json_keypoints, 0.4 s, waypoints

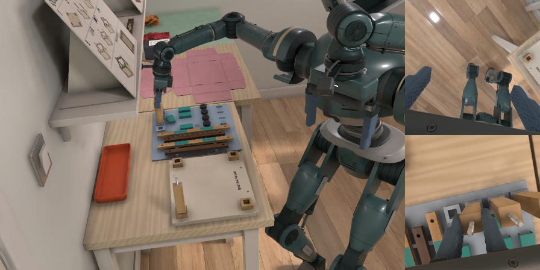R 337 -621 108, 20 -14 -97, -58 -82 0, 25. L 450 214 398, 0 0 -100, 0 -100 0, 110. Base. Camera 1051 571 840, -51 -66 -55, -76 65 -8
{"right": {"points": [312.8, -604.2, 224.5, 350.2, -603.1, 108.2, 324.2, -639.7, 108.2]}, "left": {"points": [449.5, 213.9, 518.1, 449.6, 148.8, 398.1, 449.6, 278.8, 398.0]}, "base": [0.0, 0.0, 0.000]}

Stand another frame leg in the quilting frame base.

{"right": {"points": [313.3, -596.3, 252.9, 343.9, -606.3, 136.9, 332.3, -622.7, 137.0]}, "left": {"points": [449.1, 213.9, 518.1, 449.2, 148.7, 398.2, 449.3, 278.7, 398.0]}}
